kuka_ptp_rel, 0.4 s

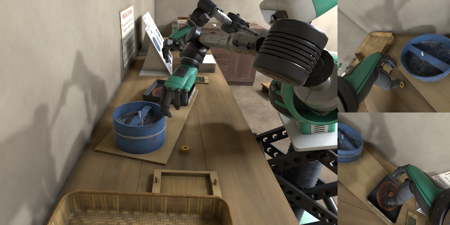R joints 122 46 -79 115 78 -88 60, 520 -89 213, -1 0 -100, 99 16 -1, 70, tips 15 4 124, 23 89 125, 7 89 125, -10 40 66, -21 39 59. L joints 149 46 -119 119 87 -104 129, 488 224 147, 2 0 -100, -40 -91 -1, 38, tips 15 -20 124, 24 -73 125, 7 -73 125, -10 -41 65, -21 -39 60. Torso joints 138. Base. Camera 391 866 486, 15 -87 -48, -98 -18 2

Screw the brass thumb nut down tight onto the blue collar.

L: PTP_REL {A1 0.50, A2 -3.66, A3 -4.54, A4 -1.88, A5 14.88, A6 -4.57, A7 27.68}
L: GRIP(37.9)
L: SET_ring({ring_x 0.0, ring_y 1.1, ring_z 0.5})
